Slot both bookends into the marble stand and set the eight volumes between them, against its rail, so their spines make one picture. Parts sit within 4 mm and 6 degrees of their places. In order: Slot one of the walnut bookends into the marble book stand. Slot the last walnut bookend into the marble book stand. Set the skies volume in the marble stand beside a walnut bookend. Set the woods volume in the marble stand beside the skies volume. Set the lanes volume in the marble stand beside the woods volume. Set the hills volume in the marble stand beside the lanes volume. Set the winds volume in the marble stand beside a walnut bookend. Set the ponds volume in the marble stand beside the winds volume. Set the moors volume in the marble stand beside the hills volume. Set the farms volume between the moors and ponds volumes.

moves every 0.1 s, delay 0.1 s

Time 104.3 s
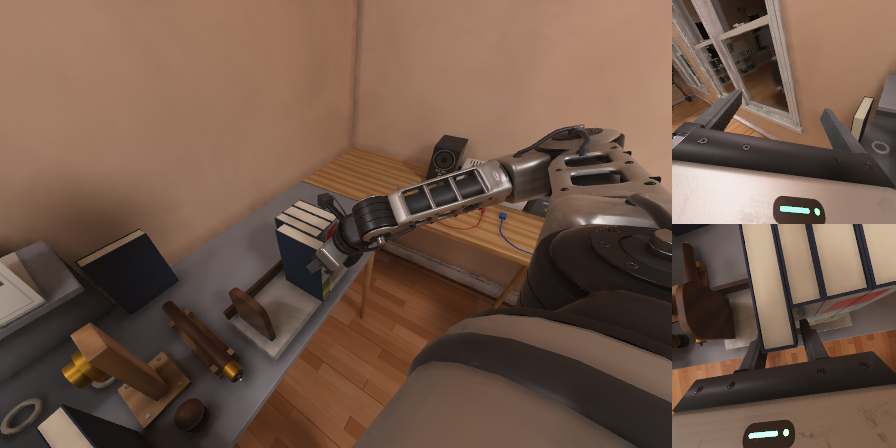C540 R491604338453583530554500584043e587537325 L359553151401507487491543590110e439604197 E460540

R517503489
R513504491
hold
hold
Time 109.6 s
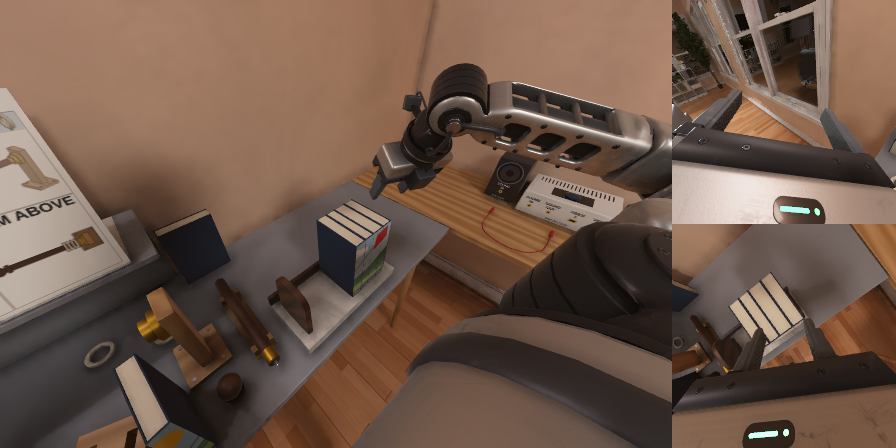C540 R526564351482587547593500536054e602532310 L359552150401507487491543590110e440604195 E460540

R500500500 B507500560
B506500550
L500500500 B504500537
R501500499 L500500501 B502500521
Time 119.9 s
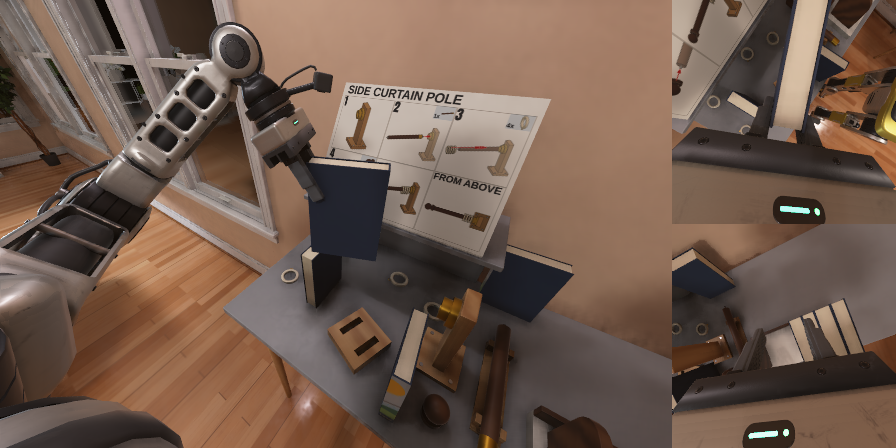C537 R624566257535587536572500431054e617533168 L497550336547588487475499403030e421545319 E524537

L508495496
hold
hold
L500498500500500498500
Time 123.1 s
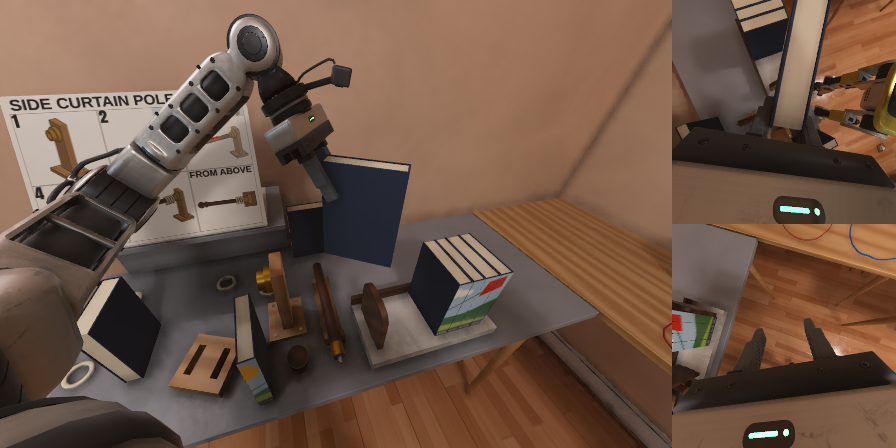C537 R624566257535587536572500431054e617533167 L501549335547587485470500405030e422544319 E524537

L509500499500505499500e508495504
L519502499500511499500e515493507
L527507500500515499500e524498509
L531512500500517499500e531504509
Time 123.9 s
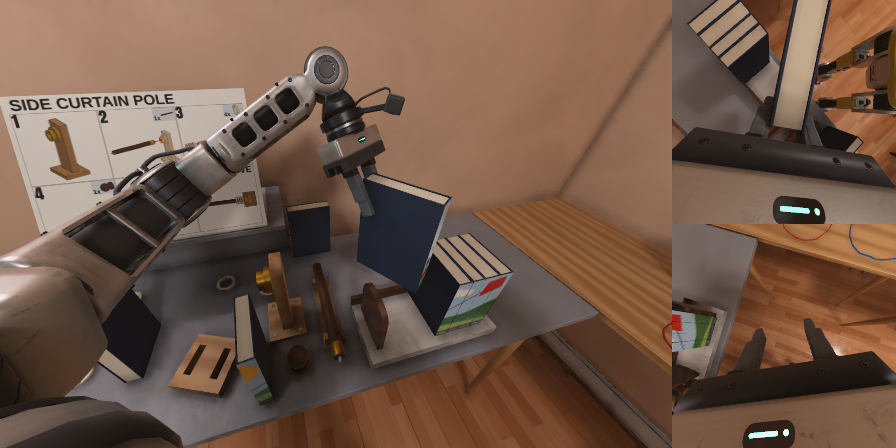C537 R624566257535587536572500431054e617533167 L521559335537587467433500426030e443545325 E524537

L523524500500519499500
L518527499500520499500e526503500
L513531498500520499500e521500500
L510533499500519499500e520503499
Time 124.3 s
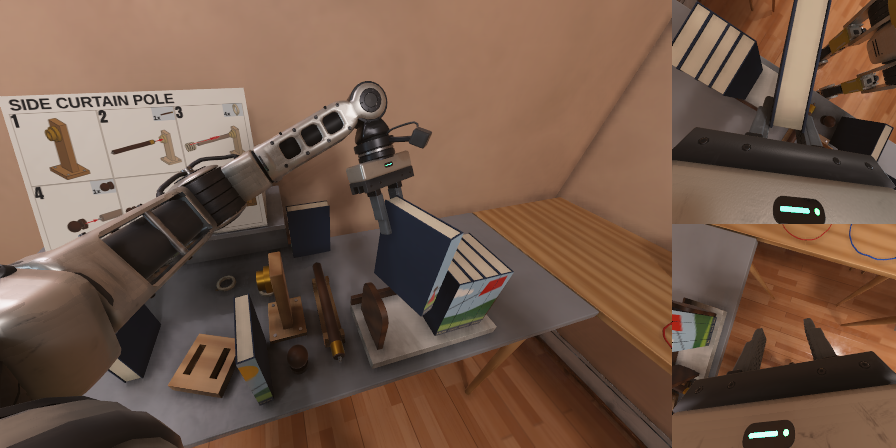C537 R624565257535587536572500431054e617533167 L529571335526587458414500448030e454546325 E524537

L506537500499518499500e519509497
L502540501499517499500
L497539503499513499500
L492536504499508500500
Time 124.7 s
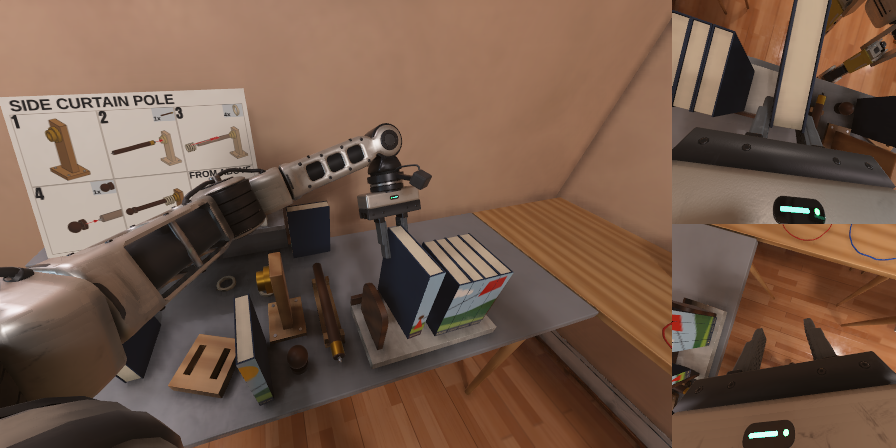C537 R624566257535587536572500431054e617533167 L530589335515587453405501470030e461551323 E524537

L490532505
L490526505
L493514503
hold
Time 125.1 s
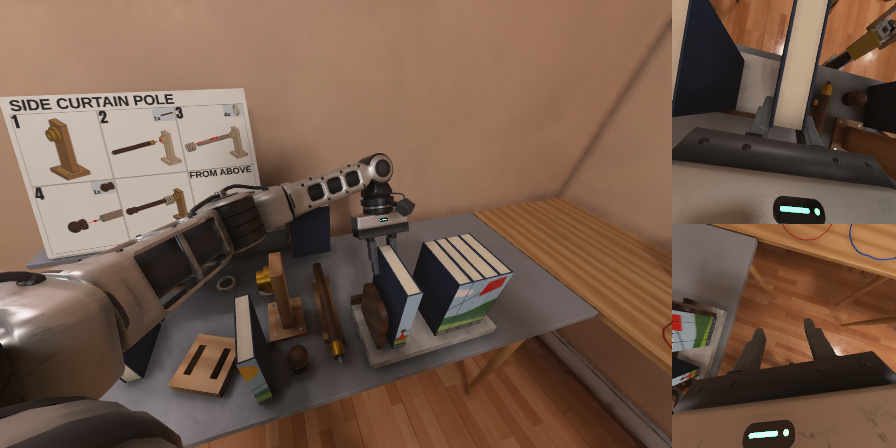C537 R624566257535587536572500431054e617533167 L526600337514587452404500473030e460556322 E524537

hold
hold
L500498500
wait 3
L497504502499501500500
L494509505
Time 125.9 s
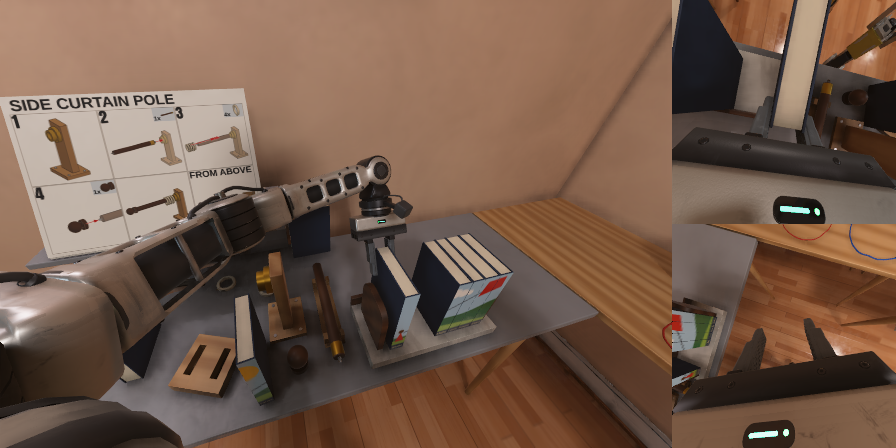C537 R624566257535587536572500431054e617533167 L526601338513587453404500473030e460556322 E524537

L493510504498500501500
L495507502
L498505500
L499503499
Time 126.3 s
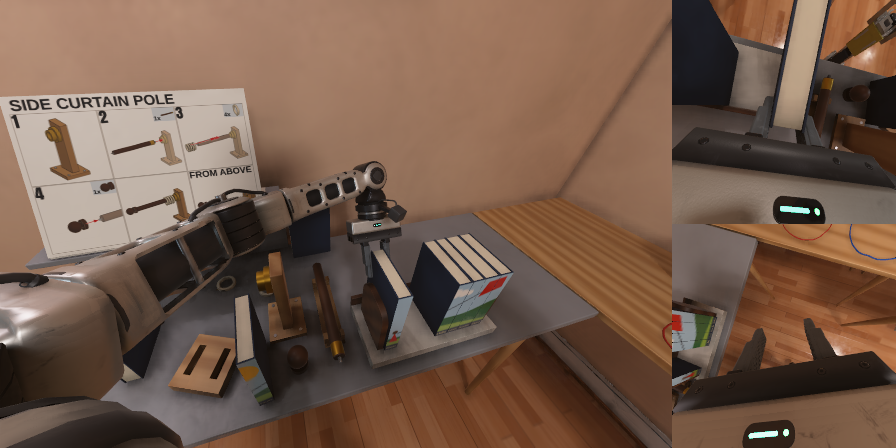C537 R624566257535587536572500431054e617533167 L524604339513587452404500473030e459557322 E524537

L499501499
hold
hold
L499501499500500500516
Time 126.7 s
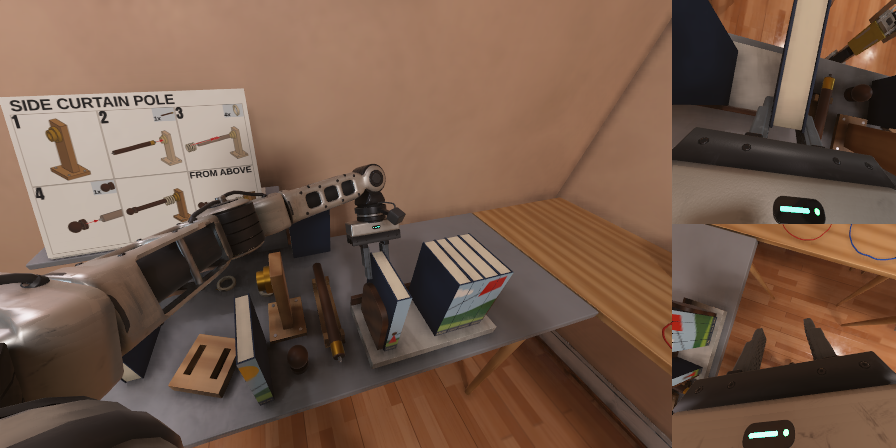C537 R624566257535587536572500431054e617533167 L524605339513587452404500473030e459557322 E524537

hold
hold
hold
hold
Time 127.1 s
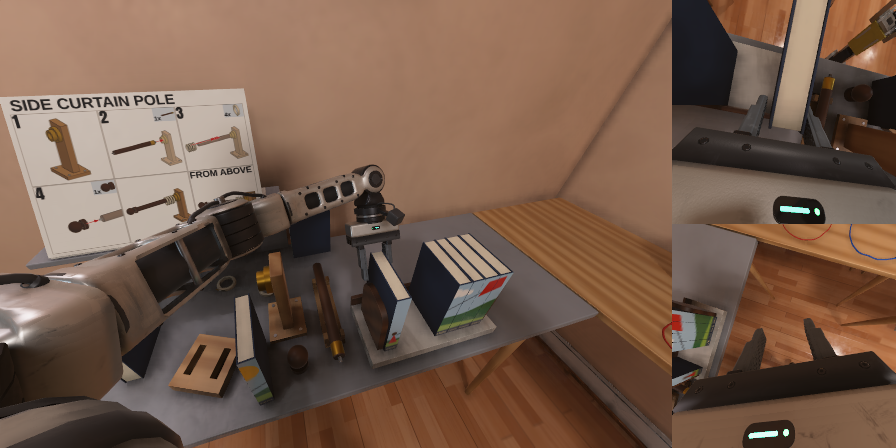C537 R624566257535587536572500431054e617533168 L524605339513587452404500473046e459558322 E524537

hold
L499490505
L498480511
L497471516
L496467517500500500508
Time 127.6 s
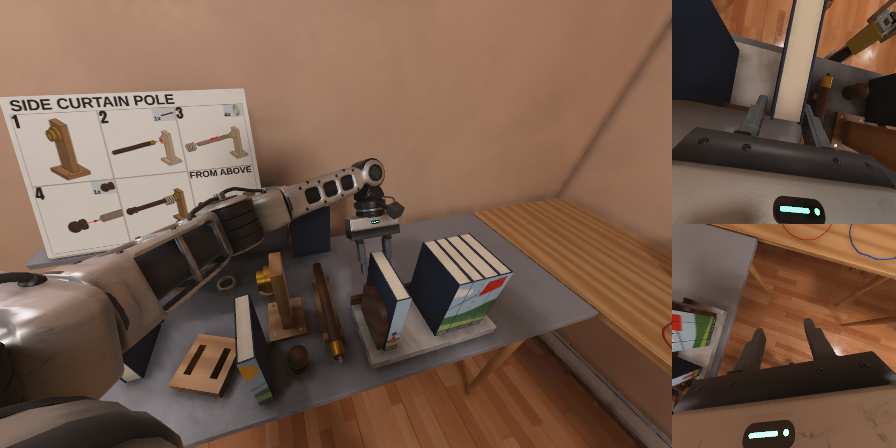C537 R624566257535587536572500431054e617533168 L523600342513587452404500473046e460554323 E524537

L497462513
L498460508e503475505
L498464504e501476505
L499472501e500480504
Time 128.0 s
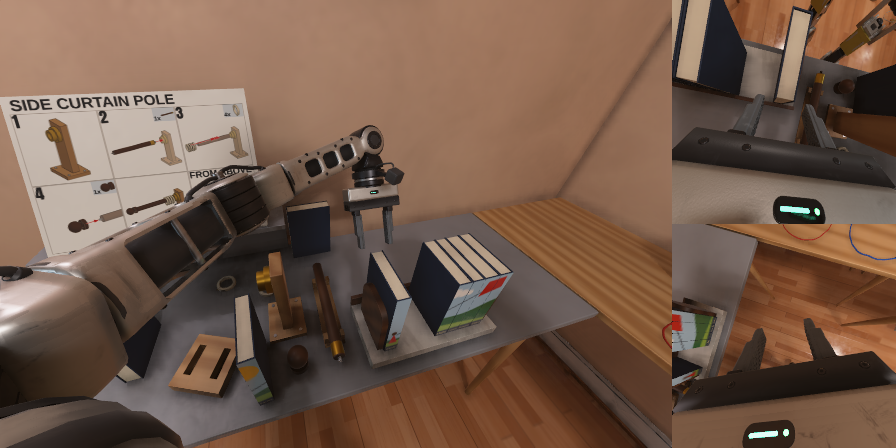C537 R624566257535587536572500431054e617533168 L522584347513587452404500473054e462544325 E524537

L500485500e499489501
L500495500
hold
hold
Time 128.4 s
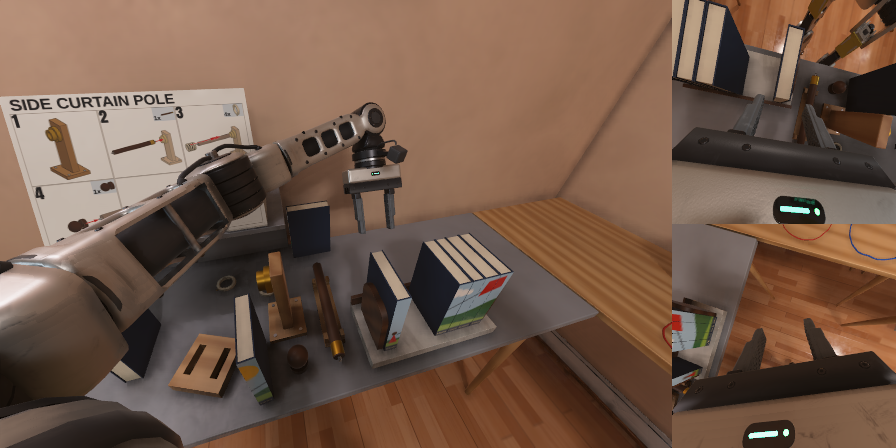C537 R624565257535587536572500431054e617533168 L522578347513587452404500473054e461541325 E524537

B496500503
B483500511
B467499521
B456499528
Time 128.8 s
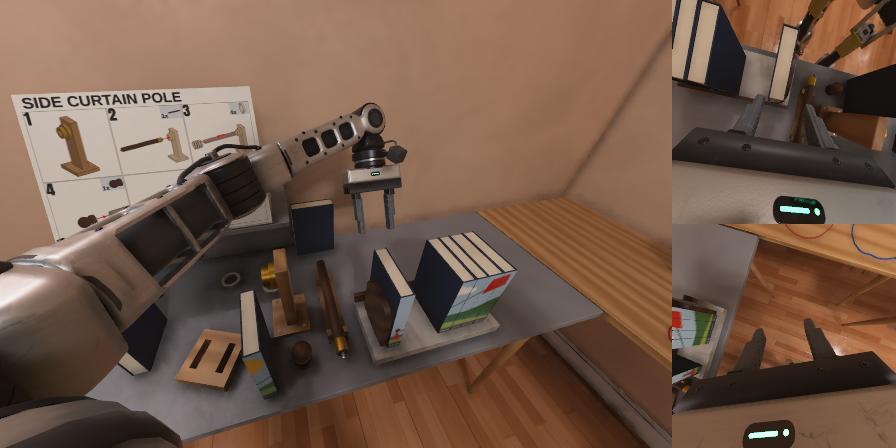C537 R624566257534587536572500431054e616533167 L522578346513587452404499473054e461541324 E524537

L498498498 B454499530
R500500501 B461499525
B476499515
R501501501 L502501501
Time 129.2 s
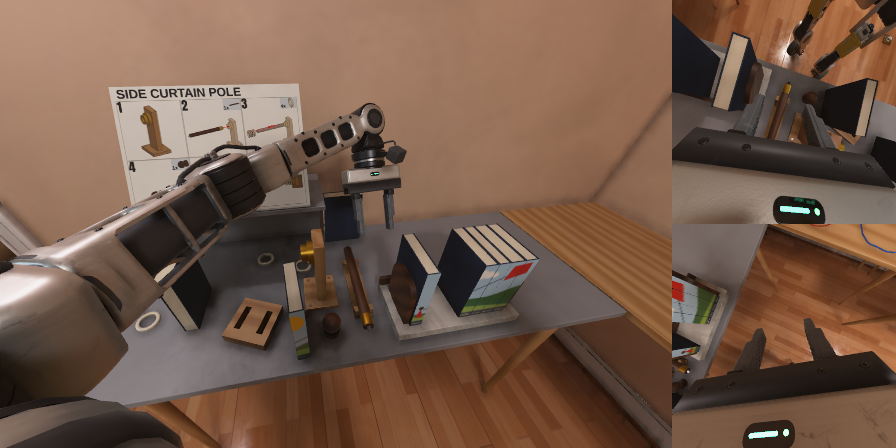C537 R624565257535586536572500431054e617533168 L522578347513587452404500473054e462541326 E524537

hold
hold
hold
hold
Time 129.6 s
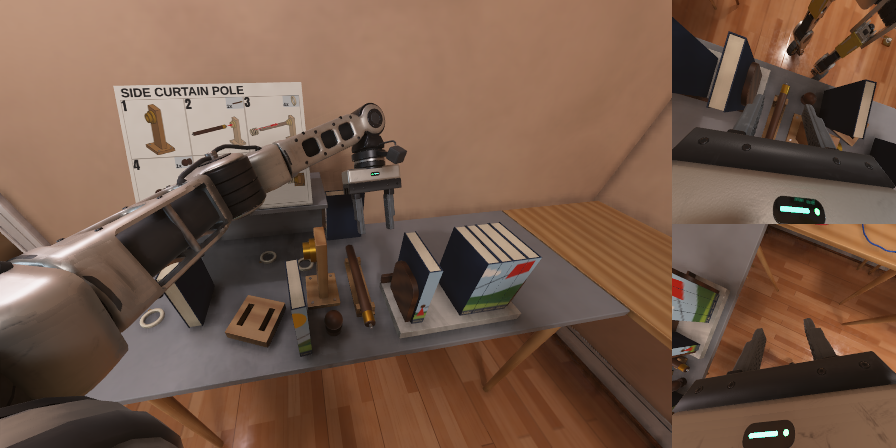C537 R624565257535587536572500431054e617533168 L522578347513587452404500473054e461541325 E524537

hold
L501500500
hold
hold
hold
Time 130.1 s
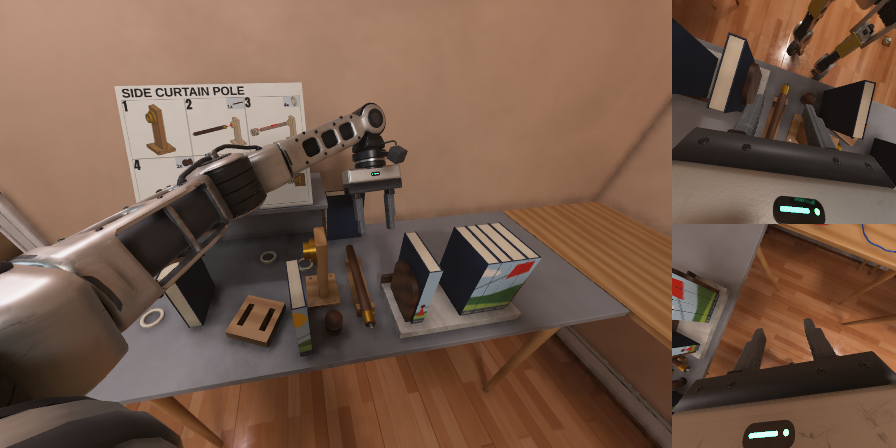C537 R624565257535587536572500431054e617533168 L522578347513587452404500473054e462541325 E524537

L487495501502500500500e484495503
L472489502504501501500e469490504
L457484503505501501500e455483503
L449481504505501501500e450479500
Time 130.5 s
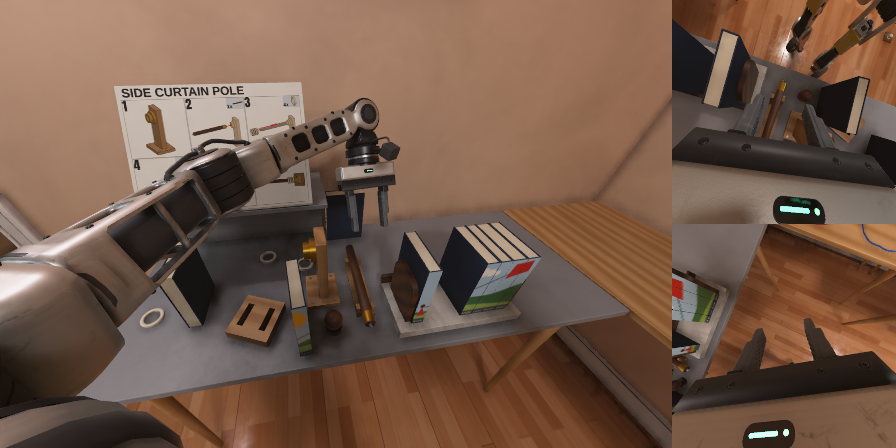C537 R624565257535587536572500431054e617533168 L514575347512589456403500474054e450537326 E524537

L445481504506501502500e448480494
L445482503506501502500e451481491
L444485503506501502500e455483489
L444487504506502502500e455488484
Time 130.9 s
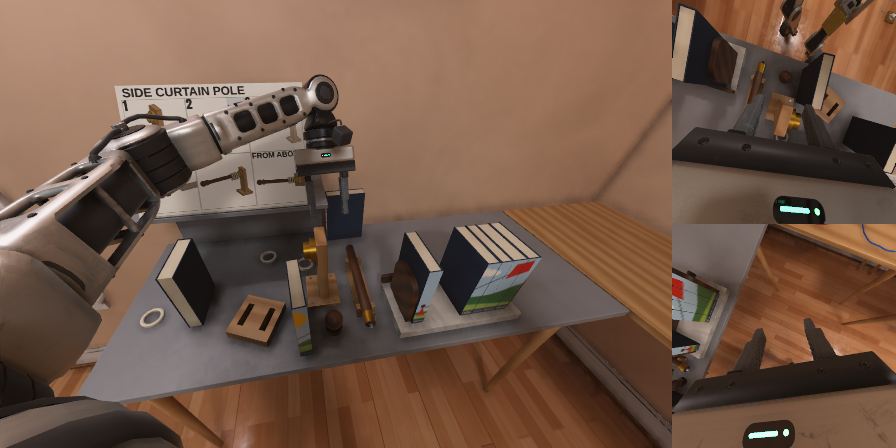C537 R624565257534587536572500431054e617533168 L491567348510593464403500475054e428529323 E524537

L443491504506502502500
L442494504506501502500
L442498504507501502500
L442502504507501502500
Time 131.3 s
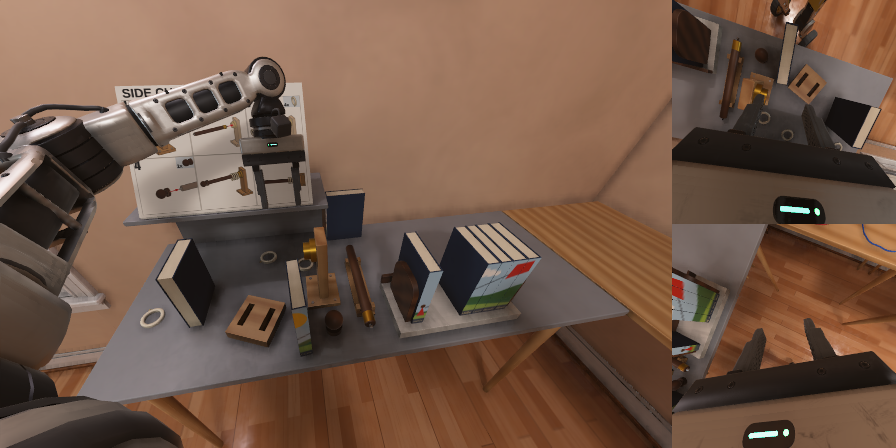C537 R624565257534587536572500431054e617533168 L467564350507596473403500477054e411528314 E524537

L443508504506502502500
L444513504506502502500
L446519504507501502500
L448524504507501501500
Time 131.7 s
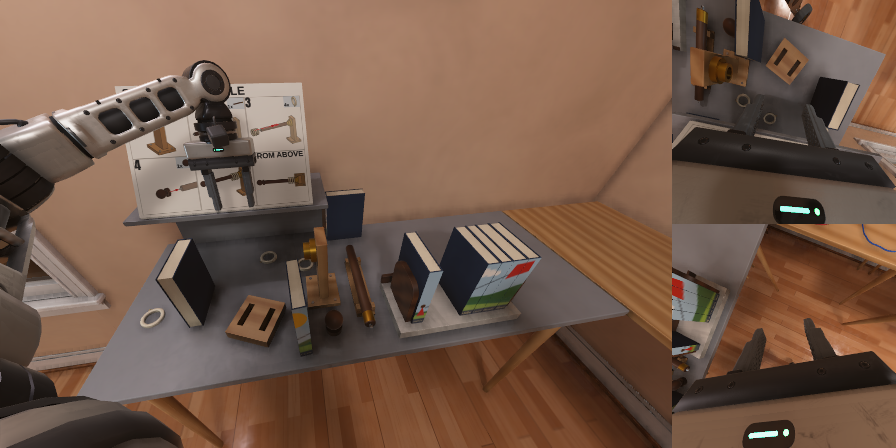C537 R624565257534587536572500431054e617533168 L440569351503599484402500479054e397531303 E524537

L450529504507501501500
L452532504507501502500
L453533504507501502500
L455532503506501501500
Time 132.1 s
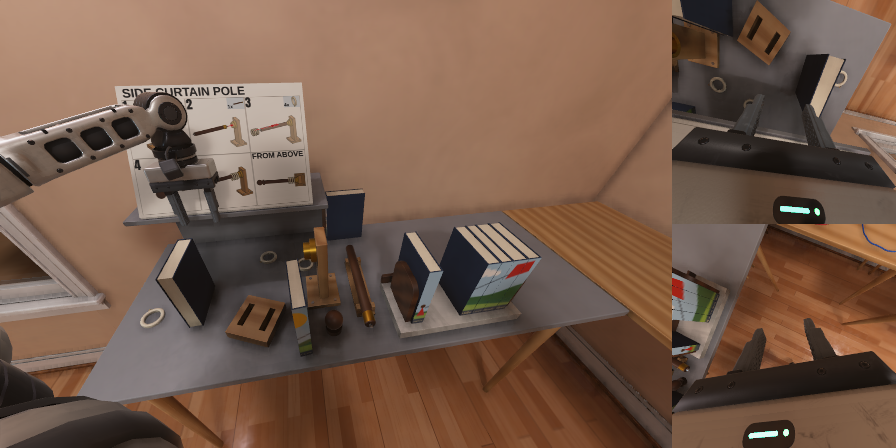C537 R624565257535587536572500431054e617533168 L421581352502600493402500481054e388533291 E524537

L462527503505501501500
L471520502504501501500
L484511501503501501500
hold
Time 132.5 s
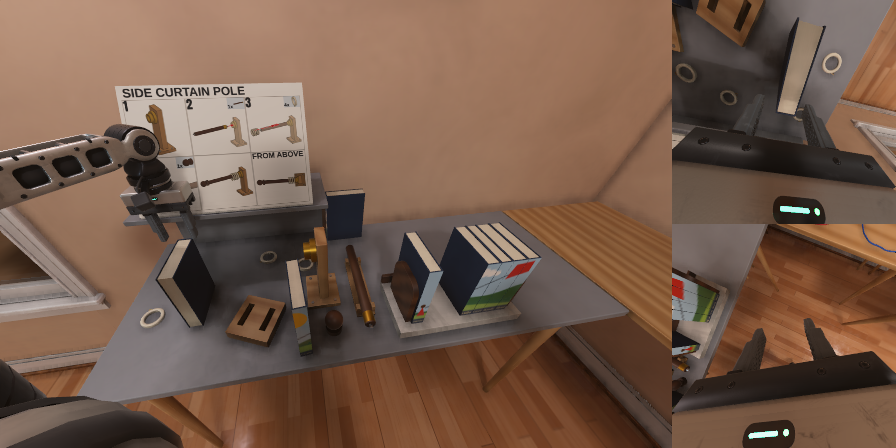C537 R624565257535587536572500431054e617533168 L406591353500600499402500482054e385533285 E524537

hold
hold
hold
L500512500
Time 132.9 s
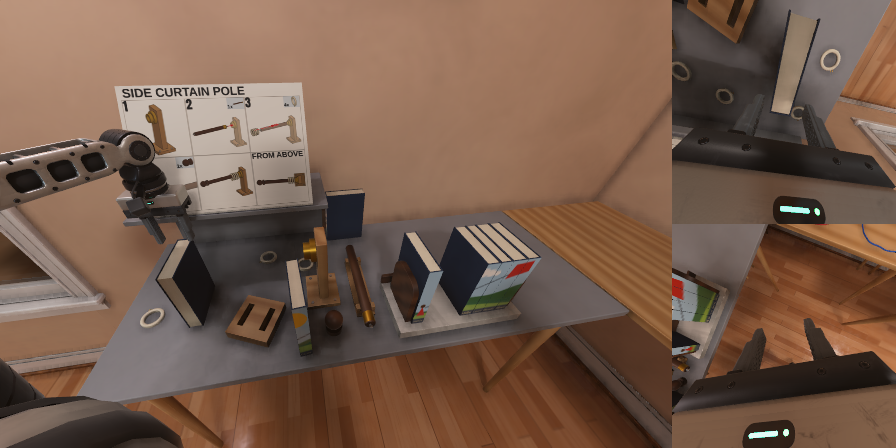C537 R624565257535587536572500431054e617533168 L406591353500600500402500482054e385533285 E524537

L500524500500499500500
L500531500
L500532500
L500529499
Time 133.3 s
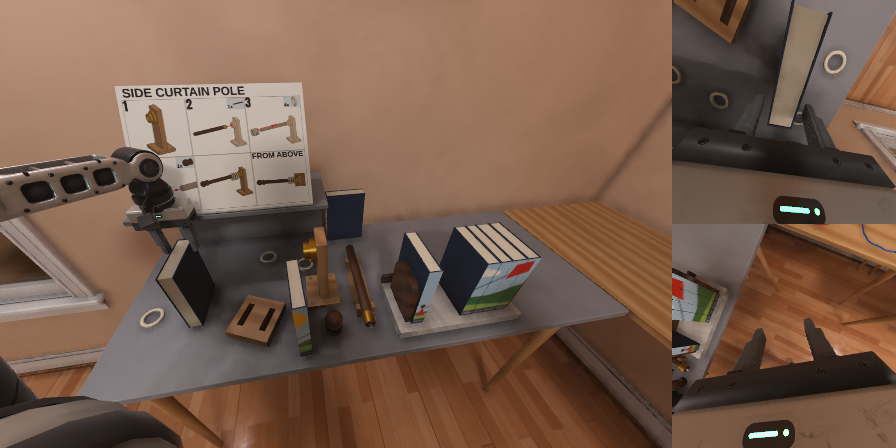C537 R624565257535587536572500431054e617533168 L406605353500600500402500482054e385534286 E524537

L500524500
L500514500
L500505500
hold
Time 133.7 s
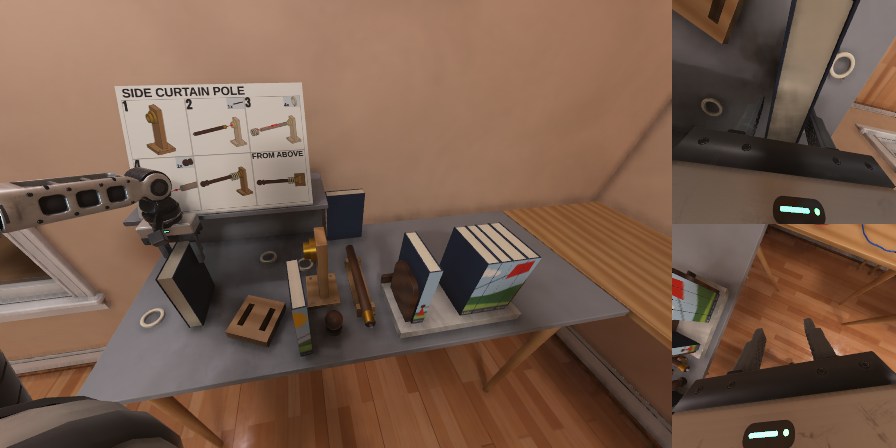C537 R624565257535587536572500431054e617533168 L406610353500600500402500482054e386535287 E524537

L500500500500500500460
L500500500500500500460
L500500500500500500466
hold
hold
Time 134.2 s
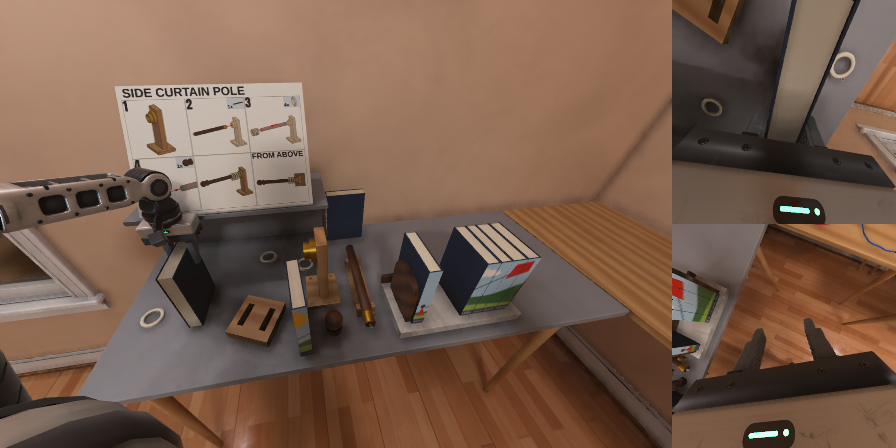C537 R624565257535587536572500431054e617533168 L406610353500600500402500482035e386535287 E524537

hold
L502487500500501500500
L506474499500504500500
L515466498500510500500
L523465496500516500500
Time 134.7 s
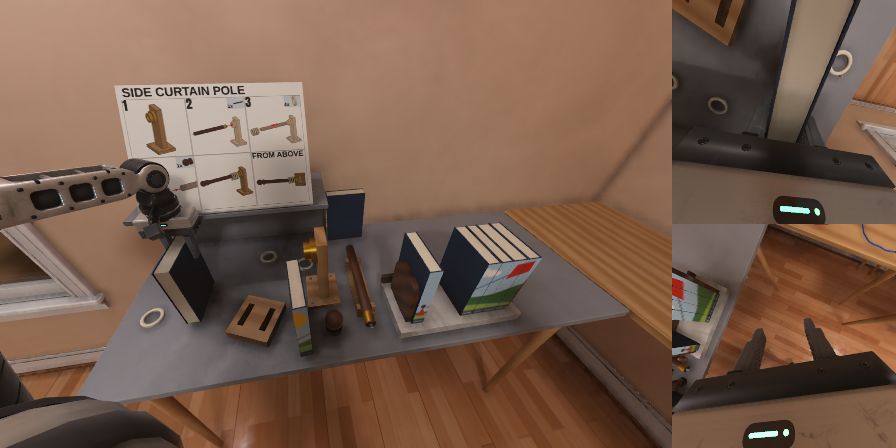C537 R624565257535587536572500431054e617533168 L409602353500600500401500489035e385534286 E524537

L526466496500519499500
L526467495499520499500
L527468495499520500500
L527468495500519500500
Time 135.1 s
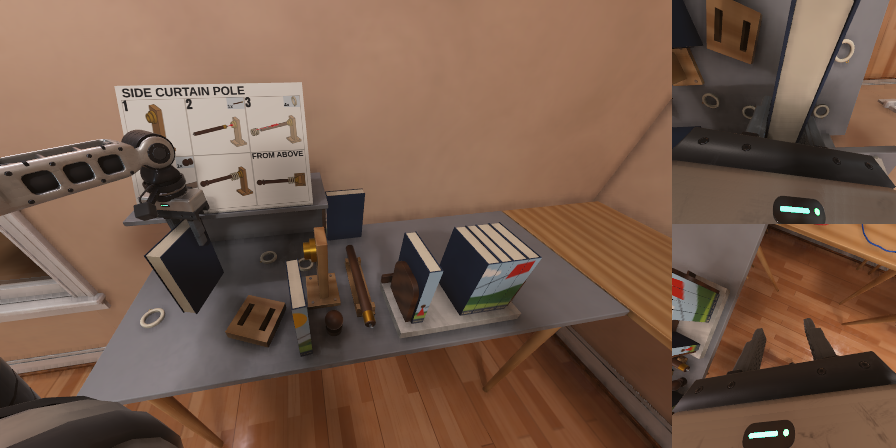C537 R624565257535587536572500431054e617533168 L420588351500600500402500518035e386533287 E524537

L527469495500519500500
L527469495499519500500
L527469495499519500500
Re501500500 L526468495500519500500e509494514
